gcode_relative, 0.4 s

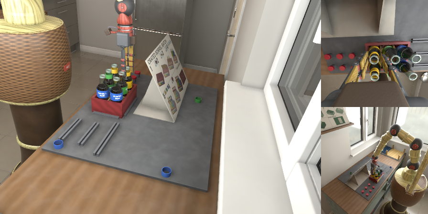R 488 2 170, 5 0 -100, -10 -100 0, 45. Base. Camera 747 -1034 649, -7 84 -53, 99 14 9

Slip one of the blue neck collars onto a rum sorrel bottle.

G91 G1 X0.0 Y-0.1 Z20.7 A0.0 B0.0 C0.0 S45.5
